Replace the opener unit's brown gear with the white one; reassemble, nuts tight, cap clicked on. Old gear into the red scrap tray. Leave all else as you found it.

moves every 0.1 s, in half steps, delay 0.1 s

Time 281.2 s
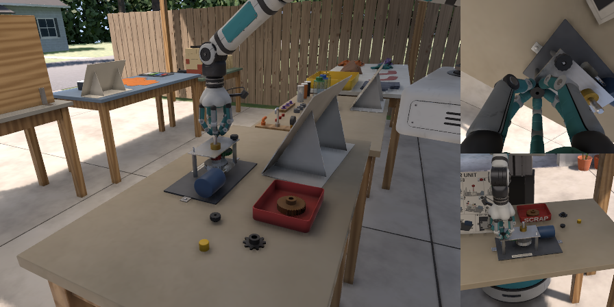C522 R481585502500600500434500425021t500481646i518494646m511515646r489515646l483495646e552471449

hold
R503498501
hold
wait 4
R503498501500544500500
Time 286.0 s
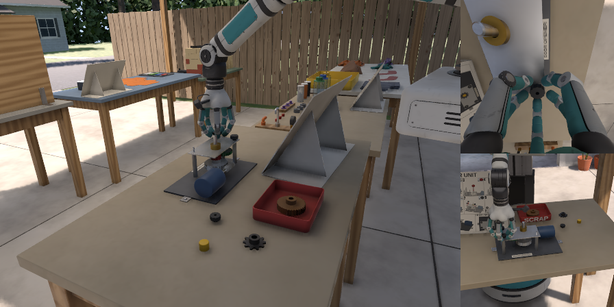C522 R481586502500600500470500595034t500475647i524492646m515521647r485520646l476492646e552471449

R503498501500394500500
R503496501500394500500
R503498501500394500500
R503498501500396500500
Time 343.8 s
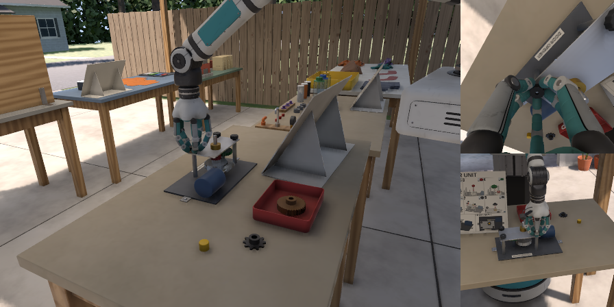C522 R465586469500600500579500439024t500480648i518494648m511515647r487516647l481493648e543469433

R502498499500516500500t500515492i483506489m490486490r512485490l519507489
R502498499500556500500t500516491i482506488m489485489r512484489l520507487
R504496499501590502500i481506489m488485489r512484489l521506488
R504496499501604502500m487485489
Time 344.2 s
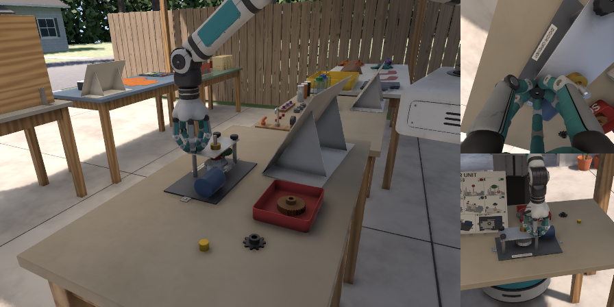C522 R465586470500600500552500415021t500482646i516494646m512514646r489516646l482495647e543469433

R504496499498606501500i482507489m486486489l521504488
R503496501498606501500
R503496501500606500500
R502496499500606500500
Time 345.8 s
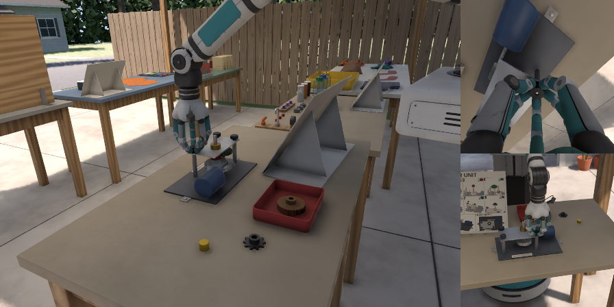C522 R465586469500600500446500584021t500482647i517495646m511515646r488515646l483494647e543469433

R504494502498606501500
R504494502498606501500
R506494501500606500500
R506494501500606500500
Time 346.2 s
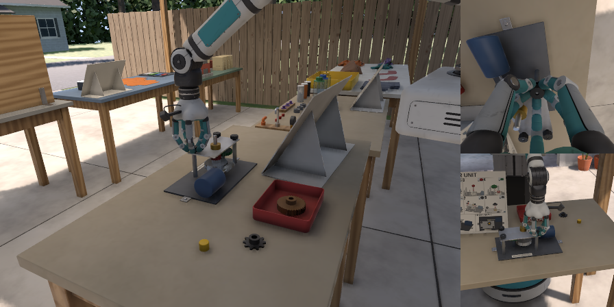C522 R464586469500600500521500598021t500482647i517495646m511515646r488515646l483494647e543469433

R504494499500606500500
R504494499500606500500
R504494499500606500500i481505489r512485490l520506488
R504494499500606500500t500513493i483504490m488487490r511487491l519506489
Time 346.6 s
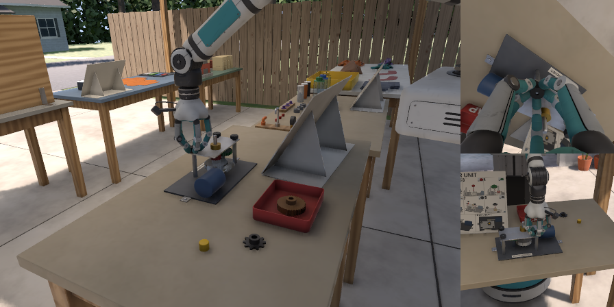C522 R464586469500600500584500555021t500482647i517495646m511515646r488515646l483494647e543469433

R504494499500606500500t500506497i492502496m494494496r505494496l509503496
R504494499500606500500t500499500i500501500m499500500r500499500l500499500
R504494499500586500500i501501500m500501500r499500500l500499500
R504496499500546500500i501500500l500499500
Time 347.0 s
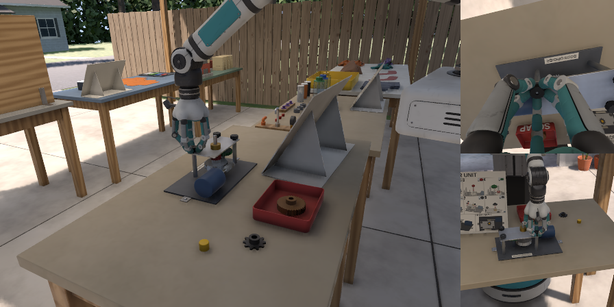C522 R465586469500600500599500485025t500480647i518494647m512516647r487516647l481493648e544468433

Rt500500499m500501499r499500499l500499499
Rt500499499i501500499m500502499r499501499l499499499
Rt500495499i505499499m502504499r497504499l495498499
Ri506499499m503504500r498504500
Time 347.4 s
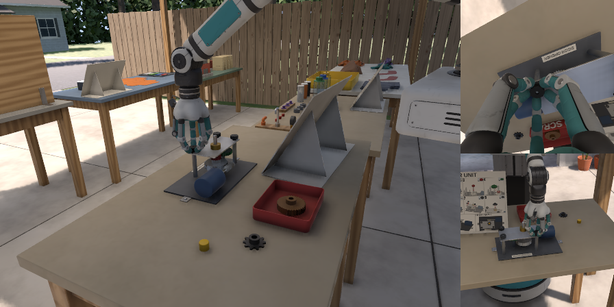C522 R465586469500600500598500480028t500478646i520493646m512518646r486517646l479492647e544468433

R503498501500474500500i504499500m502503501l497500500
R503498501500432500500t500499500m501501501
R503498501500402500500
R503498501501394502500
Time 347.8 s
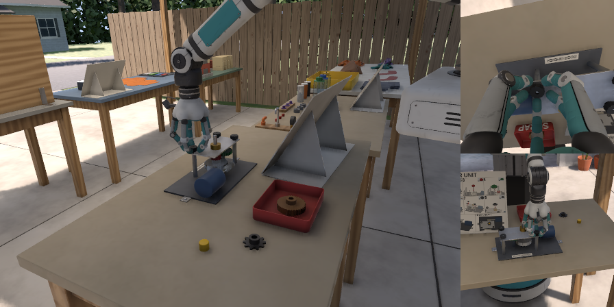C522 R465586469500600500598500521035t500474646i524493646m515520647r485520646l476492647e543469433

R503498501501394502500
R504496499500394500500
R504496499500394500500
R503498501500394500500
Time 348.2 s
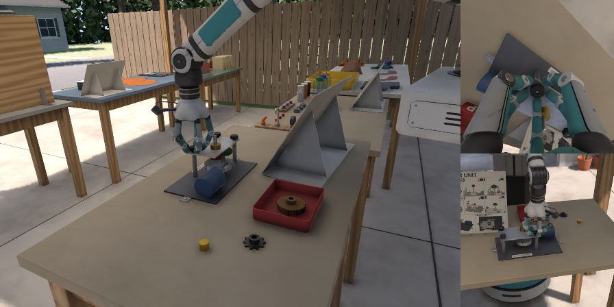C522 R465586469500600500554500584034t500474646i524493646m515520647r485520646l476492647e544468433

R503498501500394500500
R503498501500394500500
R503496501500394500500
R503498501500394500500
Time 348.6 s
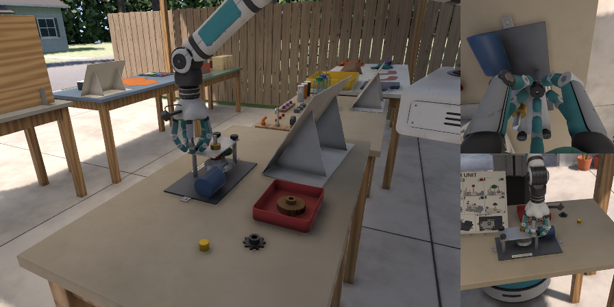C522 R465586469500600500479500598034t500474646i524492646m515520647r485520646l476492647e544468433

R503498501500394500500
R503498501500394500500
R503496501500396500500
R504498499500396500500
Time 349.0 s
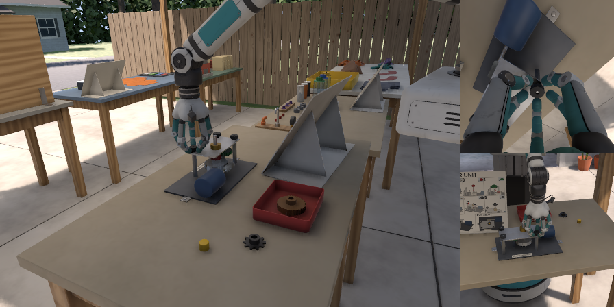C522 R465586469500600500417500555034t500474646i524493646m515520647r485520646l476492647e544468433

R504498499500394500500
R503498501500394500500
R503496501500394500500
R503498501500394500500
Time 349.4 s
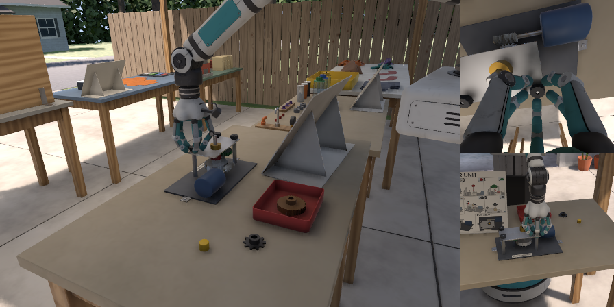C522 R465586469500600500402500481034t500474646i524492646m515520647r485520646l476492647e544469433

R503498501500394500500
R503498501500394500500
R502496499501394502500
R502496499501394502500
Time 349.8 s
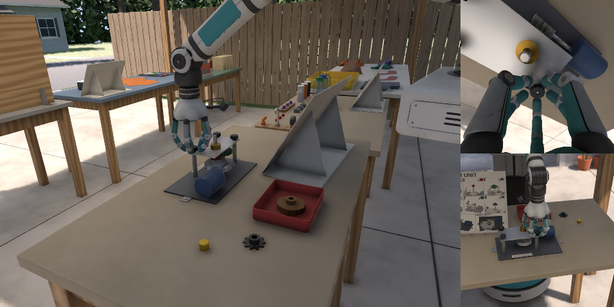C522 R465586469500600500444500417034t500474646i524492646m515520647r485520646l476492647e543469433

R504498499500394500500
R504498499500394500500
R503498501500394500500
R503496501500394500500t500501500i499500500m499498500r501500500l502501500
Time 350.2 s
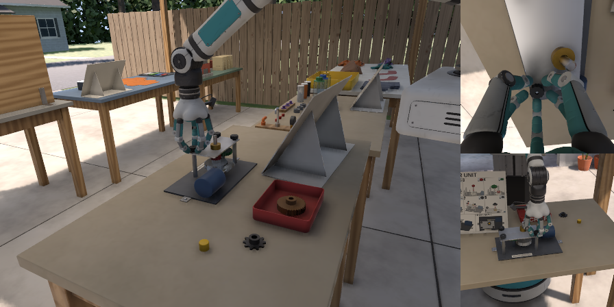C522 R465586469500600500518500402034t500474646i524492646m515520647r485520646l476492647e543468433

R503498501500394500500t500504500i496501500m497496500r503497500l505502500
R503498501501396502500m497496500
R503498501501426502500t500504501i496501501m497495500l505501500
R504496499500466500500t500504500i495501500m497495499r502497500l505501499
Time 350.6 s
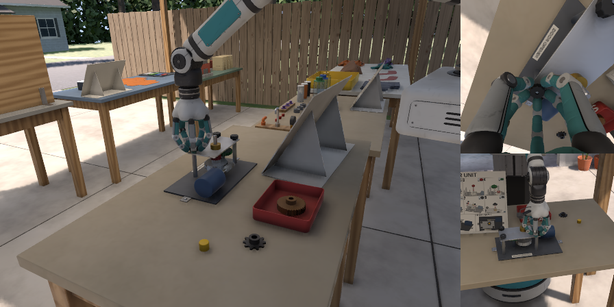C522 R465586469500600500577500436027t500478646i521493647m512517647r487517646l480494647e544468433

Rt500505500i495501500m499499500r502497501l501500500
R503498501t500501499i494502499r502497500
R503498501500502500500t500503499i497501498m497496498r501498499l504502498
R503498501500532500500t500508496i490503494m493489493r506492494l512504494
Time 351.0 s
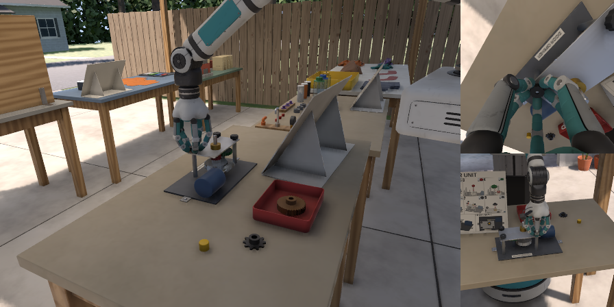C522 R465586469500600500579500439024t500480647i518494647m511516647r488516647l481493647e543468433

R503498501500574500500t500513493i483505490m489483489r510486490l519507489
R503498501500600500500t500514492i481507488m487482487r511484488l521507487
R503496501501606502500l521506488
R503496501501608502500m486484488r510485490l521504488
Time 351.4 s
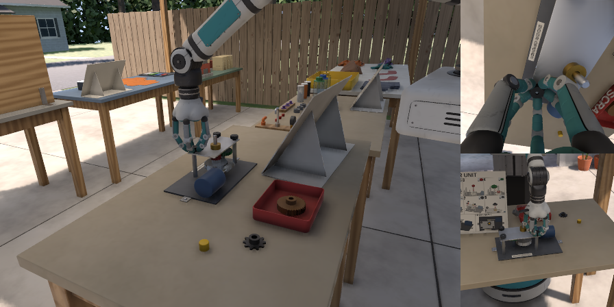C522 R465586469500600500527500404021t500482646i517494646m512514647r489515646l482495646e543469433

R503496501500608500500
R503496501498608501500m485484488
R503496501498608501500
R503496501500608500500
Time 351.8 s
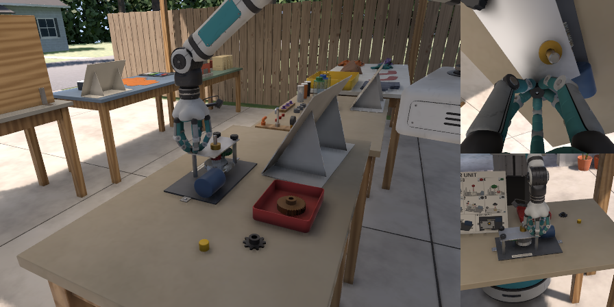C522 R465586469500600500450500413021t500482646i517494646m511514647r489515646l482495646e544468433

R503496501500606500500
R503496501500606500500
R503496501500608500500
R503496501500608500500
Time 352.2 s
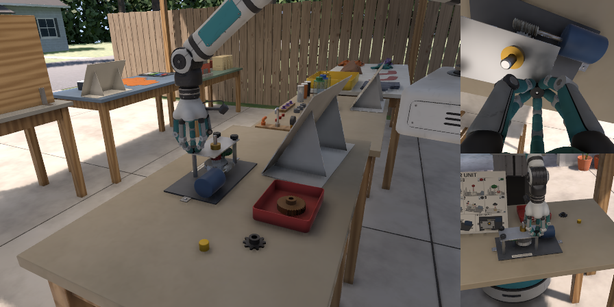C522 R465586469500600500403500474021t500482646i517494646m511514647r489515646l482495646e543469433

R503496501500606500500i483508489m485485488r510484489l521503488
R503496501500606500500
R503496501500608500500
R503496501500608500500
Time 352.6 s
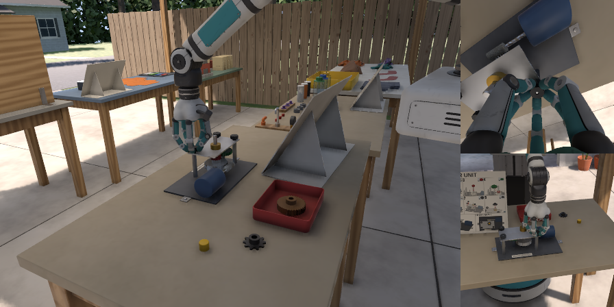C522 R465586469500600500413500550021t500481646i517496646m510515647r488514646l483493646e543469433

R504496502501608502500i482505489r513486489l520506488
R504496502501608502500m488483487l519508488
R504496499500606500500
R504496499498606501500i482503490m488482488r514487490
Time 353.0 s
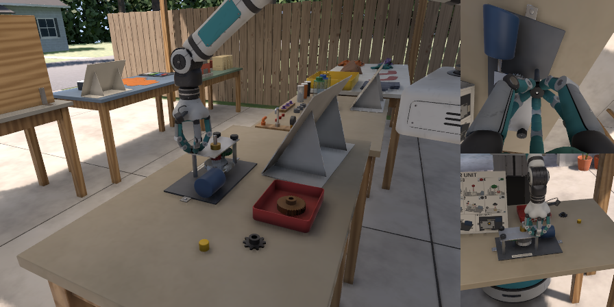C522 R465586469500600500474500597021t500481646i517496646m510515646r488514646l483493646e543469433

R504496499500608500500
R504496499500608500500
R503496501500580500500
R503496501500538500500i482508489m484485487r510485489l521503488
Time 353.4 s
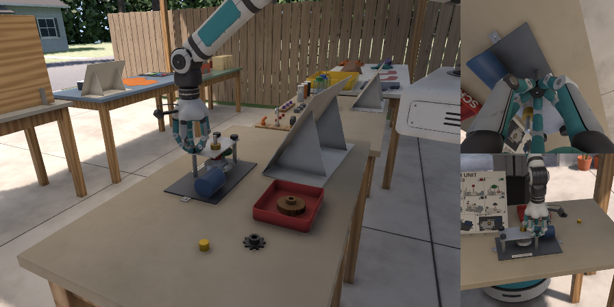C522 R465586469500600500544500590021t500482646i517493646m512513647r491516646l482496646e543469433

hold
hold
Ri483508489m483486488l521502488
hold
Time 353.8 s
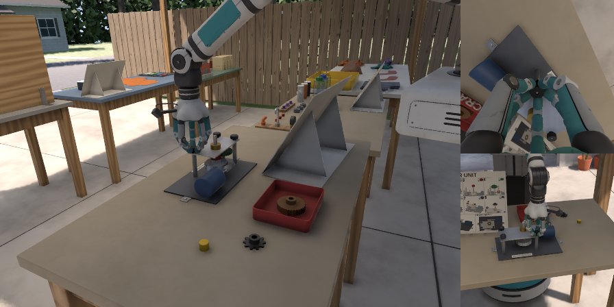C522 R465586469500600500548500588021t500481646i517493646m512514647r490516646l482495646e543469433

R504494499
hold
Rt500513493i483509489r510484489
hold
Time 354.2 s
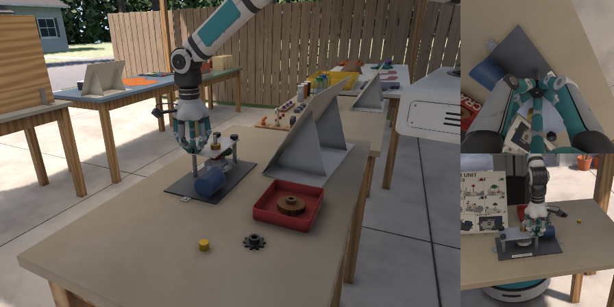C522 R465586469500600500548500588021t500481646i517494646m512514647r490515646l482494646e543469433

hold
R504494499500516500500
R504494499500532500500
R504494499500540500500m483486487l521502488
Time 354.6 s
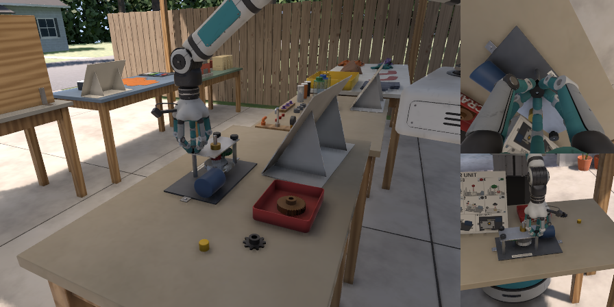C522 R465586469500600500557500582021t500481646i517494646m511514647r490515646l482494646e543468433

R504494499500540500500
R504494499500540500500
R504494499500542500500
R504494499500542500500
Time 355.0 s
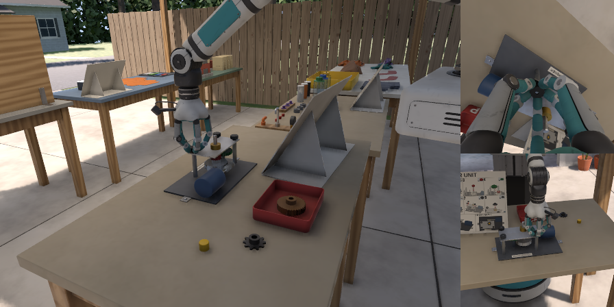C522 R465586469500600500578500563021t500481646i517494646m511514647r490515646l482494646e543468433

R504494499500540500500m482486487r509484490l522501488
R504494499501540502500
R503494501499542503500
R503494501498542501500i483511489r507484490l522500488
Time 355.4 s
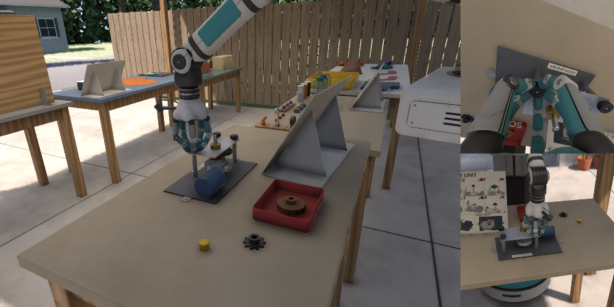C522 R465586469500600500593500538021t500481646i517492646m510515647r491515645l482495646e544468433

R503494501500540500500
R503494501500530500500
R503494501500520500500i484513489r506483490l522499488
R503494501500516500500
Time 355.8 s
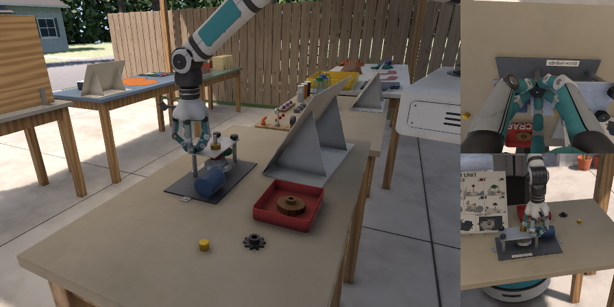C522 R465586469500600500598500517021t500481646i517492646m510515647r491516645l482495647e544468433

R503494501500514500500
R503494501500514500500i484515489m484485487r504482490l522498488
R503494501500516500500
R503494501500516500500
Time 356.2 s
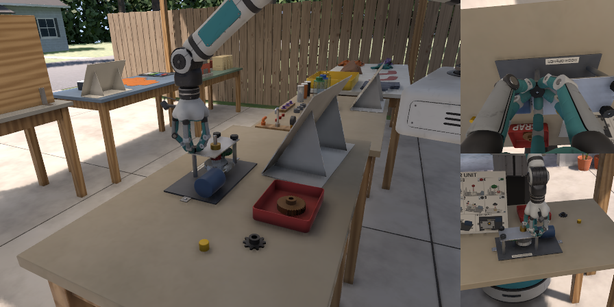C522 R465586469500600500600500508021t500482646i517492646m510515647r491516645l482494647e543468433

R503498501500500500500
Ri485516489m484484487r503481490l520503488
hold
Rr503480490l519505489
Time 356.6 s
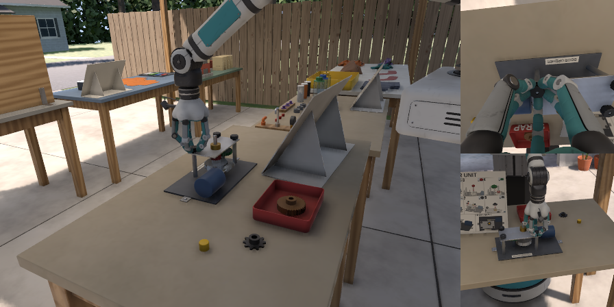C522 R465586469500600500600500509021t500482646i517493646m510515647r490516646l484491646e543469433

hold
Rt500512494i485514489m486485488r505482490l518506489
Rt500506498i492506496m493492495r503491496l509503496
Rt500499500i500500501m500499500r501500500l500499500
Ri501500500m500501500r499500500l500499500
Rt500499499l500499499
Ri501501499m499501499r498500499l500499499
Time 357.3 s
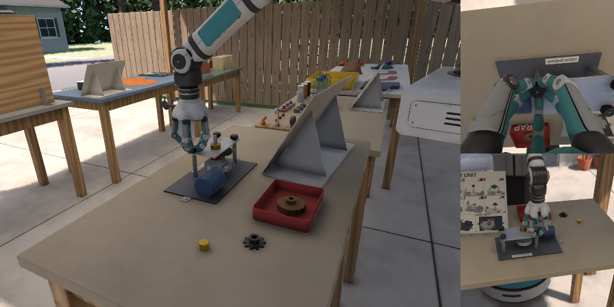C522 R465586469500600500600500508025t500480646i518491647m512516647r490518646l482491647e543469433

Rt500499499i502501499m500501499l499499499
Rt500496500i504500500m502504500r497503500l496498500
Rt500495500i505500500m502504500r497503500
Rt500497500m502503500r498502500l496499500
Rt500499500m502501500l498501500
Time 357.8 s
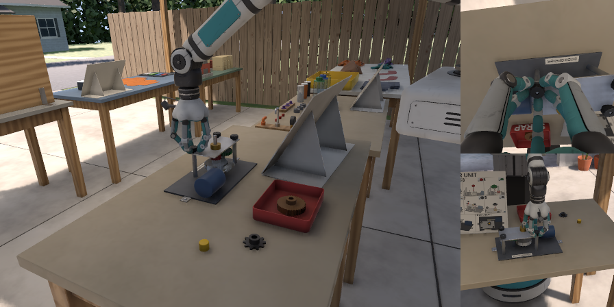C522 R465586469500600500600500508032t500476646i522491646m513520647r488520646l479489646e543469433

R503488501500488500500t500500501r499500501l498502500
R503476501500468500500t500499501i500501500m500499500r498501501l498503500
R503464498498450501500t500502501i497502500m498497500r500498501l502503501
R507458495498440501500t500502499i497502499m498497499r501497499l502502499
